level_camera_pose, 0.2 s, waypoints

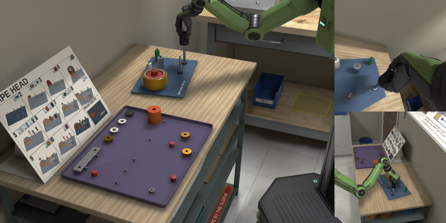R 62 765 1831, 0 100 0, -52 0 85, 34, tips 15 22 124, 24 71 125, 6 71 125, -10 43 56. Base. Camera 918, -1 54 84, 100 2 0
R516691708500600500448500585034t500500500i500500500m500500500r500500500 B500500500

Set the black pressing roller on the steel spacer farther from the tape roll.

R516692708500600500448500585019t502523494i499488497m501490496
